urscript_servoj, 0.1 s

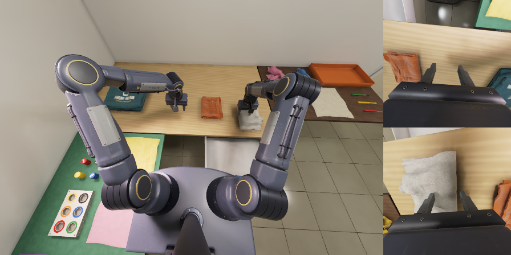R joints 7 58 -10 72 -25 48 5, 576 -328 820, 0 -12 -99, 0 99 -12, 63. L joints 6 46 30 97 124 -54 -127, 512 104 933, 14 0 -99, -1 100 0, 54. Torso joints 549. Base. Head 3 60. Camera 41 3 1545, 49 3 -87, 5 -100 0
servoj([0.1242, 1.0140, -0.1659, 1.2541, -0.4352, 0.8303, 0.0843]) # right
rq_move(109) # right
servoj([0.1052, 0.7947, 0.5169, 1.6883, 2.1705, -0.9476, -2.2132]) # left
rq_move(129) # left
set_torso([0.549])
set_base([0.000, 0.000, 0.0000])
set_head([0.0512, 1.0524])

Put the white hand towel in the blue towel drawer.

servoj([0.1335, 1.0465, -0.1696, 1.2459, -0.4378, 0.8016, 0.0885]) # right
set_head([0.0542, 1.0516])
